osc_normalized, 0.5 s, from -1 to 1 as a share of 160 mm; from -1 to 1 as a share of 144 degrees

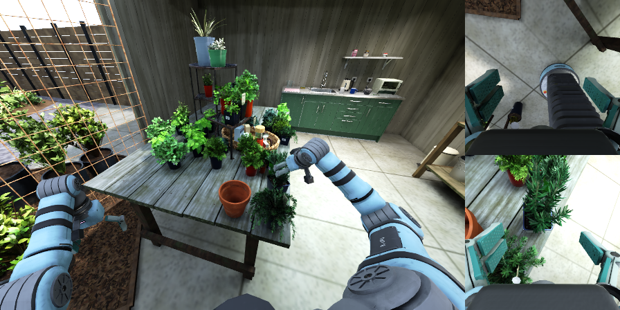R 451 -512 267, 53 -32 -79, -29 -94 19, 111. L 553 212 172, 0 0 -100, 0 -100 0, 120. Camera 99 -42 692, 73 -39 -55, -47 -88 0

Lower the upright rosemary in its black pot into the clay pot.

[0.017, -0.084, -0.480, 0.058, -0.053, 0.019, -0.86, -0.002, -0.002, 0.001, 0.000, 0.000, 0.000, -1.00]
